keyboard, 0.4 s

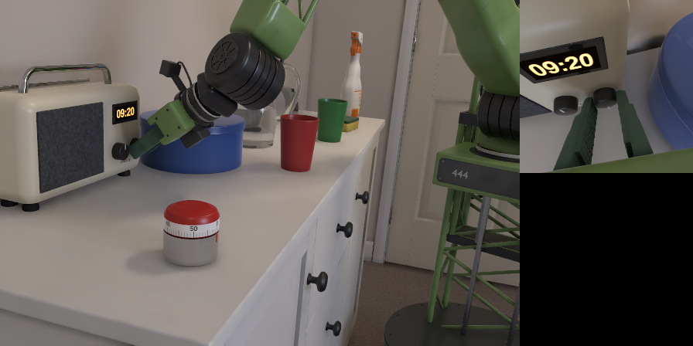R -190 207 857, -71 61 34, 37 -9 92, 27. Camera 255, 2 26 97, 100 -6 0

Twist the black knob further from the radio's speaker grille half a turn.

> s2 k12 j5 x8
